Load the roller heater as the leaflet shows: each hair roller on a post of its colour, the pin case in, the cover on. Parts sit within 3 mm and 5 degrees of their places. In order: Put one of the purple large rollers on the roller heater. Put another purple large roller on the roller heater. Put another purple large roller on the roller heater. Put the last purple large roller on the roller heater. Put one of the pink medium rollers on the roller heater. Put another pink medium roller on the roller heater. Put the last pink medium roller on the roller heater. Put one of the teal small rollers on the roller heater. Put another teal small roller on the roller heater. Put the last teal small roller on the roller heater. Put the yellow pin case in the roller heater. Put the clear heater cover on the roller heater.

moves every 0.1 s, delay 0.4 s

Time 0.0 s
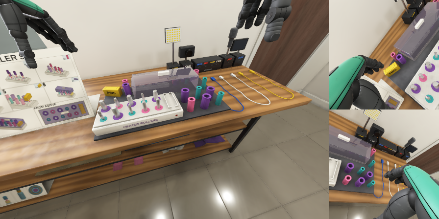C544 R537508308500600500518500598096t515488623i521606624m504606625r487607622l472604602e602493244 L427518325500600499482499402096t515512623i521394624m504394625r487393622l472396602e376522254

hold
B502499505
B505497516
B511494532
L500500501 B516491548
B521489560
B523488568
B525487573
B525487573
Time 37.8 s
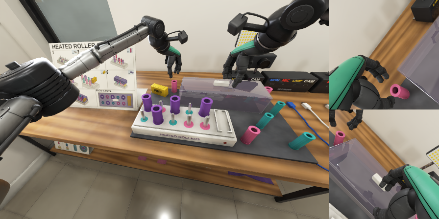C544 R558551339499600500501500600042t515518625i523575626m506575625r490541566l479540559e609512247 L507562377500600500443500418036t515478625i523428625m506428625r490460566l478461560e433526298

R554508513501508499500
R552510512501508500500
R547512511501507500500
R540513510500507500500
R528513507500506499500
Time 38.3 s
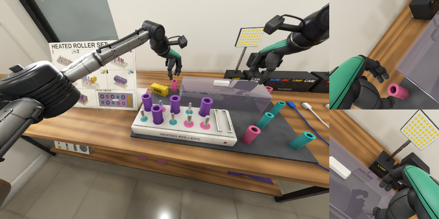C544 R586554346500600500513501599042t515518625i523575626m506575625r490540566l478539560e614515243 L507564377500600500442500419036t515478625i523428625m506428625r490460566l478461560e433528299

R516512504500504499500
R507507501
hold
R500500500
hold
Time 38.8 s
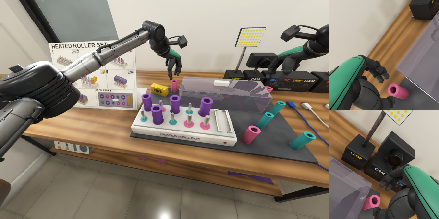C544 R607561351500600500525500597042t515518625i523575626m506575625r490540566l478539560e614519243 L507564377500600500442500419036t515478625i523428625m506428625r490460566l478461560e433528299

R500501500t500503500i500497500m500497500
R499506499500501500500t501505499i500497499m500498499
R499513498t500503500i500497500m500498500
R499517498t500501500m500499500e502503497
R500517499e501502499
R499514500501500500500
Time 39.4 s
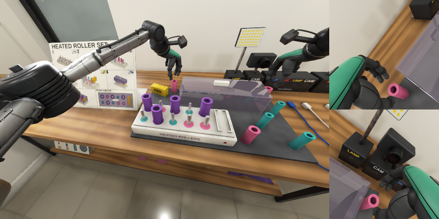C544 R608562351500600500526500597041t515519625i523575626m506575625r490540566l478539560e614520243 L507564377500600500442500419036t515478625i523428625m506428625r490460566l478461560e433528299

R499510500 L500499500
hold
R500501500
R500500500
hold
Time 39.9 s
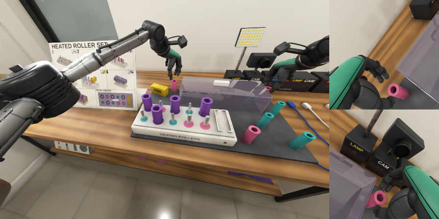C544 R608570351500600500527500596035t515522625i523572626m506572625r490540566l478539560e615521243 L507563377500600500442500419036t515478625i523428625m506428625r490460566l478461560e433528299

Rt500503500i500496500m500497500
Rt500505500i500494500m500495500
Rt500505500i500494500
Rt500505500i500493500m500495500
Rt500500499i500493500m500495500
Ri500499499m500495500
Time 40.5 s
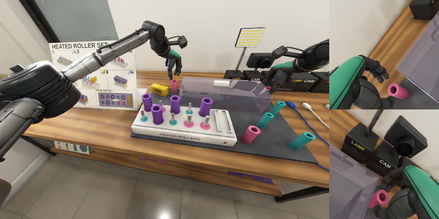C544 R607572351500600501527499596032t515523625i523570626m506571625r490540566l478539560e615522243 L507564377500600500442500419036t515478625i523428625m506428625r490460566l478461560e433528299

Rm500495500
Rt500501500m500498500
Rt500505499i500494499m500499499
Rt501510498i499492499m500497498r500500497l501500497
R500498499t500506499i500494500m500498499
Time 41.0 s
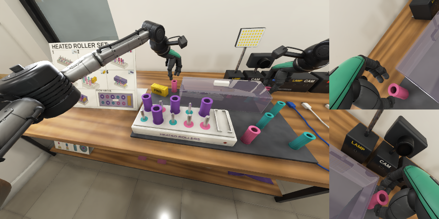C544 R607572351500600501527499596025t515524624i524564626m506564625r490540566l478539560e615522243 L507564377500600500442500419036t515478625i523428625m506428625r490460566l478461560e433528299

R500487499t501507499m500498499r500500497
R500474499t501508499i499495499m500497499r500500497l501500497
R499461499500499500500t501509499
R495453498500497500500r500500497
R484454492500493500500i499494498r500501497l500501498
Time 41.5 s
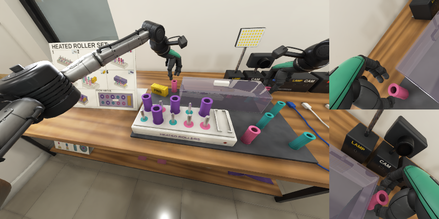C544 R607571351500600500527500596024t515524624i524563626m506563625r490540563l479539557e615522243 L507564377500600500442500419036t515478625i523428625m506428625r490460566l478461560e433528299

R472461484499489500500
R462472477499487500500
R455480474500486500500t502510498r500501498l500501498e504492488
R452488472500485500500t502511498i499494498m500497499
R450491472500485500500t502512497i499493498m500496499
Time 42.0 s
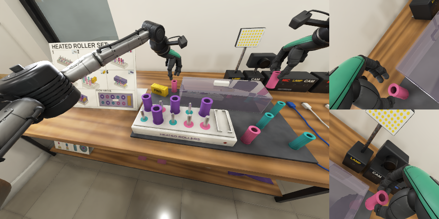C544 R603551349500600501520499598023t514525625i524562626m506563625r490541559l479540554e614517242 L507564377500600500442500419036t515478625i523428625m506428625r490460566l478461560e433528299

R450495472499486500500r500501499l500501499
R449497472499486500500
R449500471499486501500
R449501471499486501500e500497498
R450502472499486501500e498495501
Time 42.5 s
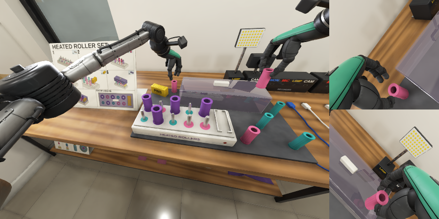C544 R580543336501600501495499600022t515525624i524562626m506563625r490542557l479541552e617514236 L507564377500600500442500419036t515478625i523428625m506428625r490460566l478461560e433528299

R450503472500485500500e497495503
R449504472500485501500
R450504472500485501500
R454505474499486500500
R461505478499487500500
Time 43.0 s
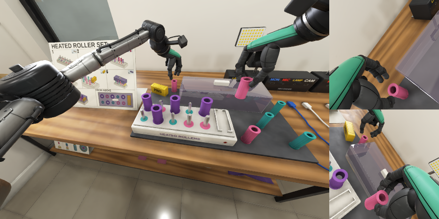C544 R554542321500600500471500596022t515525624i524562626m506563625r490542556l478542551e617512235 L507563377500600500442500419036t515478625i523428625m506428625r490460566l478461560e433527299

R473504485499489501500
R484502491500492501500t503511497i498492497r499501499
R494500496500496501500
hold
R500499500
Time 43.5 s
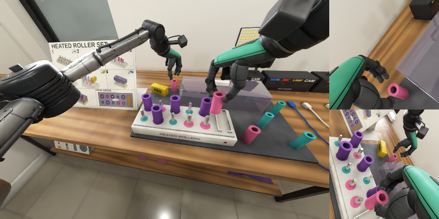C544 R531545308500600500448500585022t515525624i524562626m507563625r490542556l478542551e614510240 L507563377500600500442500419036t515478625i523428625m506428625r490460566l478461560e433528299

Rt501508499i499494498m500499499
R500500500 L500501500
R500503500501500502500 L500506500
R500506500503500503500 L500512501500499499500
R500509500502500503500 L500517501
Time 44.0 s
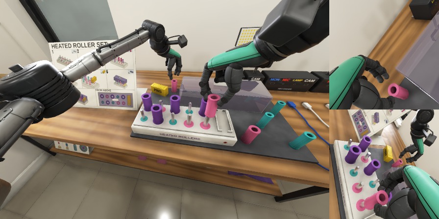C544 R528545307499600500443499582023t516525624i524562625m506562625r490543556l478542551e613511241 L507563377500600500442500419036t515478625i523428625m506428625r490460566l478461560e433528299

R499511500e503503497 L500517501
R500515500e500501499 L500514500
R500518500 L500510500
R500521500 L500506499
R500520500
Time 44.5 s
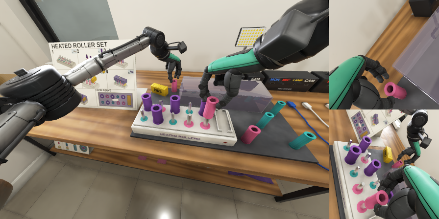C544 R528548307496600503444496582023t515524624i524562625m506563625r490543556l478542551e615513240 L507569377500600500443500418036t515478625i523428625m506428625r490460566l478461560e433530299

R500515500
R500510499
hold
R500501500
hold
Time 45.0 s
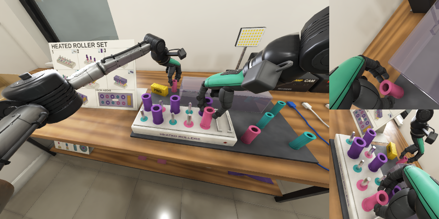C544 R528557307496600502444496582023t515524625i524562625m506563625r490543556l478542551e615515239 L507573378500600500443500418036t515478625i523428625m506428625r490460566l478461560e432532299

hold
Rt501506499i499495499m500499500 Lt500496500i500503500m500502500
Rt500502500i500498500 Lt500494500i500505500m500505500
Rt500499500i500501500m500501500 Li500505500
Rt500499500i500501500m500501500 Lt500495500i500505500m500505500
Rt500498500i500502500m500502500 Lt500500499i500503500m500505500
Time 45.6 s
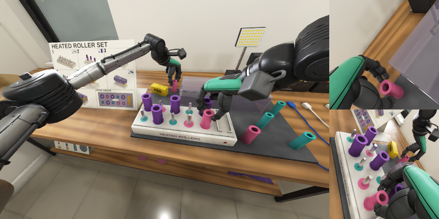C544 R528559307496600502444496582023t515524624i524562625m506563625r490543556l478542551e616516239 L507572378500600500443500418035t515478625i523428625m506428625r490460566l478461560e432532299

Rt500498500i500502500m500503500 Li500500499
Rt500495500i500507500m500507500r500499501l500499501 Lt500497499i500502499m501500500
Rt500497500i500507500r500499502 Lt501491498i500503499m500500499r500500499l501500499
Rt500500499m500505500r500498506l501498505 Lt501487498i500506500m500502499r500500497l501500497
Rt500502500r500499504l501499503 Li499506499m499504498
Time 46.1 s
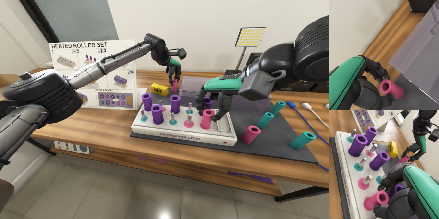C544 R528559307496600502444496582027t515522625i524565626m507565625r490543556l478542551e616516239 L507572378500600500443500418026t515474625i523433626m506435625r490460566l478461560e432532299

R500498500r500499507l501499506 L500498499t501490498i499507498m500505498r500500497
R503489499500501500500 L499489497500501500500i499508498r500500497l501500498
R509480497500502499500r500499504l500499504 L497479493m500504499l501500498
R525479492500504499500r500500502l500500502 L494469481500501500500t501489497r500500497l500500498
R540486488499505499500 L490465469500502500500r500500497l500500498e474484494
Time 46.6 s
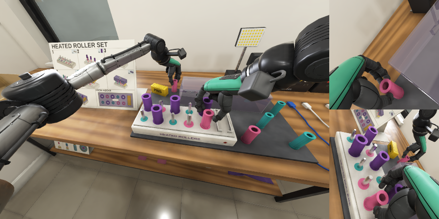C544 R528559307496600502444496582036t515521624i524572626m507572625r490541561l478540555e616516239 L507572377500600500443500418023t515472624i524433626m506434625r490460564l479461557e432532299

R550499486499506499500 L488465461t502489497l500500498
R552510485499507498500 L486470457500502501500r500499497l500499498
R548518486498506498500 L485476454499503501500
R541520489498505498500 L484478452499503500500
R529519492499504499500 L484481451499503500500r500499499l500499499e469493484
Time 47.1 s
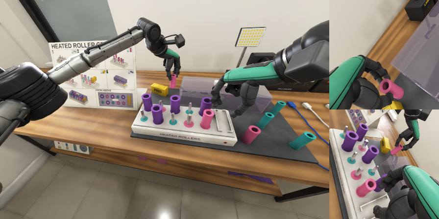C544 R540552304497600502449497586036t515521625i524572626m507572625r490540566l478539560e619517231 L504560369501600501441501419023t514472624i524434626m506435625r490460560l479461554e426528297

R517516495499503499500 L484484451e471493483
R508509498499502499500 L485488455499502500500e475495484
L487493461499502500500i498508498r499499499l500499499
R500500500 L490499471499502501500
L494502480499502501500
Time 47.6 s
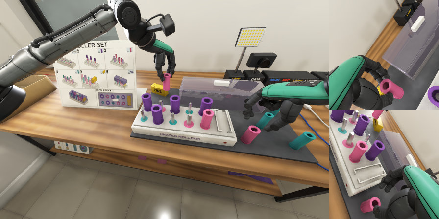C544 R561561298499600501457499590036t515521625i524572626m507572625r490541566l478539560e625526212 L496548345500600501437501422023t515472624i524434626m506435625r490459557l478459552e409524290

L497502490
hold
hold
hold
L500500499
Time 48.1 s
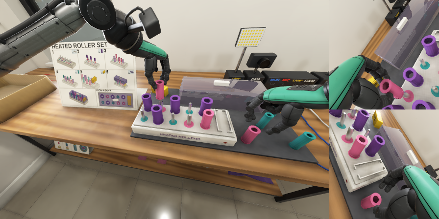C544 R562563298500600500458500591036t515521625i524572626m507572625r490541566l478539560e625527210 L491546329500600501435501424023t515472624i524434626m506435625r490458556l478458551e399523284

R500500500 L500500499500500499500
R501503501 L499500499500500497500
R502508502 L499501499500500496500
R501511501 L499503499501500495500
R501512501 L499505500501500495500
R500512500 L499507500
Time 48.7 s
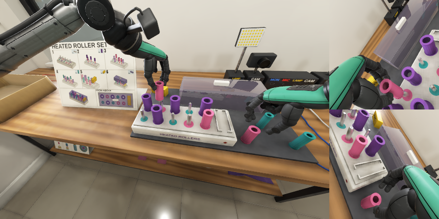C544 R562563298500600500458500591036t515521625i524572626m507572625r490541566l478539560e625527210 L491546329500600500435500424023t515472624i524434626m506435625r490458556l478458551e398523283

R500512500 L499510500
R500509500 L500516500
R500506500 L500520500
L500521499
L500520499
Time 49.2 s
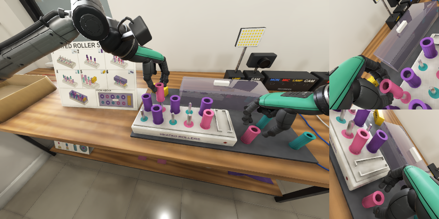C544 R563568299500600500458500591036t515521625i524572626m507572625r490541566l478539560e625528210 L491548329508600501435506424023t515472624i524434626m506435625r490458556l478458551e395526281

L500515500
L500510500
L500505500
Lt501490498i499509497r500499500
hold
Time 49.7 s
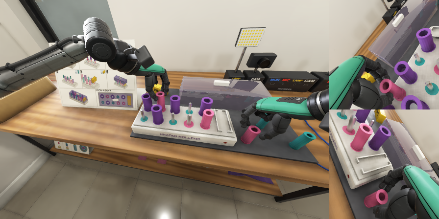C544 R563571299500600500458500591036t515521625i524572626m507572625r490541566l478539560e625528210 L491558328508600501435506424023t515472624i524434626m506435625r490458556l478458551e394529280

hold
hold
Rt500504500i500496500m500497500 Lt501491498i499506498m500502499
Rt500506500i500494500m500495500 Lt500497500i500502500m500501500
Ri500493500m500495500 Lt500501500i500499500m500499500
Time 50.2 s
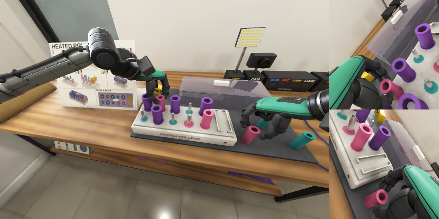C544 R563571299500600500458500591036t515521625i524572626m507572625r490541566l478539560e625528210 L491561328508600501435506424023t515473624i524434625m506436625r490457556l478458551e393530280

Rt500505500i500493500m500495500 Lt500501500i500499500m500498500
Rt500500499i499498500m500495500 Lt500502500i500498500m500498500
Ri499499499m500495500 Lt500502500i500498500m500497500
Rm500495500 Lt500506500i500494500m500494500r500501501l500501501
Rt500507499i500495499m500500499 Lt500510500i500489500m500489500r500502504
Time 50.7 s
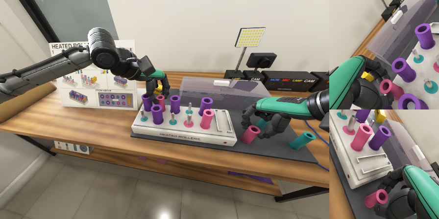C544 R563571299500600500458500591026t515526625i524566626m507567625r490541566l478539560e625528210 L491561328508600501435506424025t515474625i524433625m506435625r490457556l478458551e393530280

Rt501512498i500493499m500499499r500500497l501500498 Lt500514500i500485500m500485501r500501503l500501504
Rt501511499 Lt500517500i500483500m500482501r500501507l501503505
Rm499497499r500500497l501500497 Lt500518500i500483500m500482500l501502506
Rt501509498i498493498r500500497 Lt500518500i500483500m500482500
Rl501500498 Lt501514499i500488499m500487499r500500502l500499503
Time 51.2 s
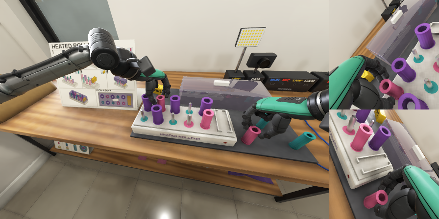C544 R563571299500600500458500591024t515525624i524565626m507564625r490541566l478539560e625528210 L491561328508600501435506424042t515482625i524424625m506425625r490459558l478459552e393530279

Rm500497499r500500497l500500498 Li500493500m500492500r500500502l500500502
hold
Rt502509498r500501497l500500498 Lm500499500
R500498500 L499498500l501500500
R499488500m500498499r500501498l501501498 L494490500e498493497
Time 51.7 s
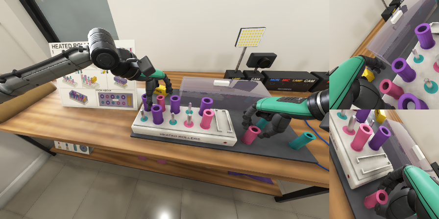C544 R563571299500600500458500591023t514526624i524565626m506564625r490540561l479539556e625528210 L491561328508600501435506424093t515507624i524399625m506399625r490460565l478461559e393530279

R497474500 L486481502500500501500
R490460501 L472476505
R481453503r500501498l500501499 L459476507500500502500
R470453507 L450479509
R462458509 L447482510499500502500
